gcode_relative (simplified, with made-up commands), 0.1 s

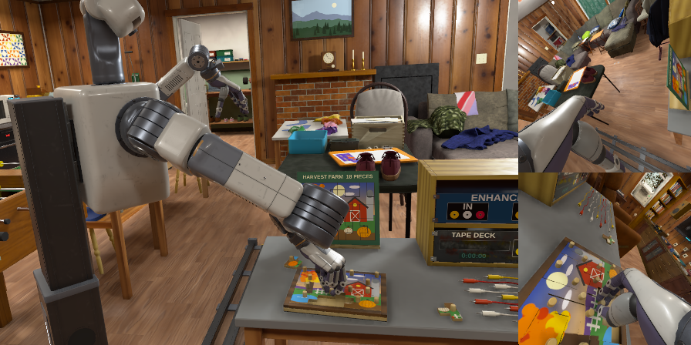R 457 -289 34, 2 -2 -100, 45 -89 3, 3, tips 15 37 124, 24 55 126, 6 55 125, -10 42 57, -22 41 53. L 551 296 446, 0 0 -100, -100 0 0, 96, tips 15 12 123, 21 -106 124, 4 -106 125, -13 -107 122, -28 -104 102. Base. Camera -242 -1014 611, 55 80 -25, 82 -57 -6

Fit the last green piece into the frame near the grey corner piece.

T1 G91 G1 X0.0 Y-0.3 Z-1.4 A0.0 B0.0 C0.0 S0.4
T1 M100 (thumb) -0.5 -5.3 1.8
T1 M100 (index) 0.9 3.7 1.2
T1 M100 (middle) -0.2 3.4 1.7
